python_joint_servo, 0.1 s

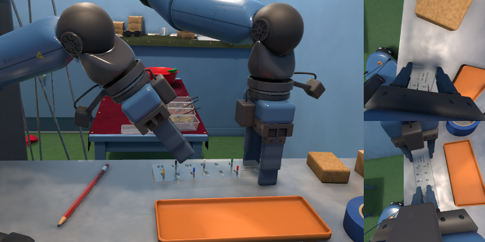R joints -7 5 104 22 -78 -35, 558 -71 52, 44 42 -79, 69 -72 0, 13. L joints -19 48 37 0 -85 -118, 655 19 15, 0 0 -100, 69 -72 0, 60. Torso joints 651. Camera 835 -508 276, -51 80 -32, 83 55 4
right.servo_j([-0.131, 0.095, 1.814, 0.380, -1.365, -0.605])
right.gripper.move(0.013)
left.servo_j([-0.328, 0.844, 0.643, 0.003, -1.488, -2.052])
left.gripper.move(0.060)
torso.move(0.651)

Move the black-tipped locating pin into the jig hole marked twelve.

right.servo_j([-0.136, 0.070, 1.815, 0.381, -1.341, -0.610])
left.servo_j([-0.328, 0.850, 0.621, 0.004, -1.473, -2.051])
left.gripper.move(0.050)
